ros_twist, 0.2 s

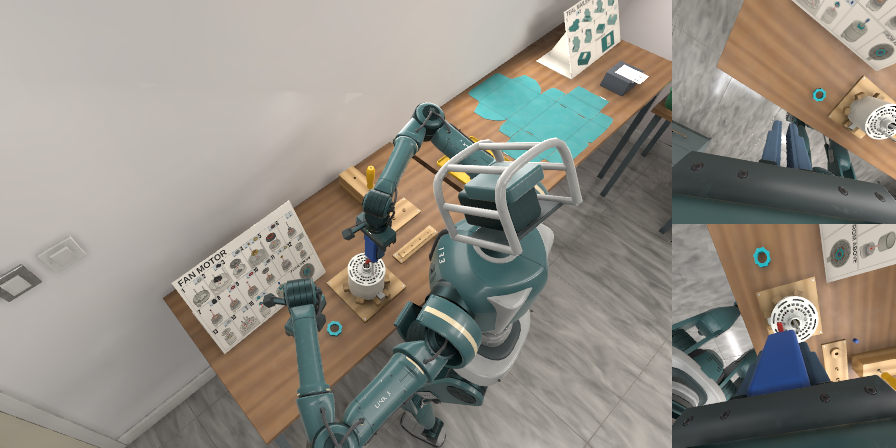R 320 22 1050, 1 0 -100, 96 -27 1, 42. L 320 331 1079, 0 0 -100, 10 -99 0, 9. Base. Camera -11 625 2147, 35 -46 -82, -83 -56 -4

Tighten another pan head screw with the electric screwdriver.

right_twist: {linear: {x: -0.001, y: 0.002, z: -0.001}, angular: {x: 0.00, y: 0.00, z: 0.00}}
right_gripper: {position: 0.032}
left_twist: {linear: {x: 0.000, y: 0.000, z: 0.000}, angular: {x: 0.00, y: 0.00, z: 0.00}}
left_gripper: {position: 0.009}
cmd_vel: {linear: {x: 0.000, y: 0.000}, angular: {z: 0.00}}
